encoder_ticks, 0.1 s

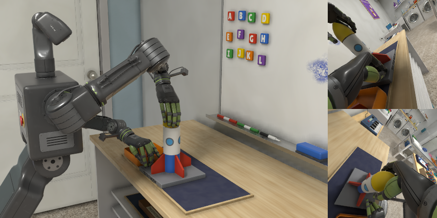R joints 120 1 -118 78 -65 108 -20, 460 -64 232, -1 0 -100, -12 -99 0, 75, tips 15 2 125, 21 92 125, 4 91 126, -12 91 122, -27 90 109. L joints 34 46 -63 119 65 -25 -18, 377 3 40, 19 -47 -86, -29 81 -51, 0, tips 14 -47 122, 22 -52 126, 3 -50 125, -12 -47 122, -28 -90 109. Torso joints 425. Base. Camera -184 -1321 643, 42 87 -25, 90 -44 -1
3417,2058,700,2937,1313,3280,1823,75,15,2,125,21,92,125,4,91,126,-12,91,122,-27,90,109,2430,2577,1332,3401,2792,1764,1848,0,14,-47,122,22,-52,126,3,-50,125,-12,-47,122,-28,-90,109,425,0,0,2048

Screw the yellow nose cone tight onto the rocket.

3454,2117,729,3102,1169,3186,1630,75,15,2,125,21,92,125,5,91,126,-12,92,122,-28,93,107,2428,2574,1326,3392,2792,1762,1844,1,15,-47,122,21,-44,123,4,-48,124,-12,-47,121,-28,-90,109,425,0,0,2048
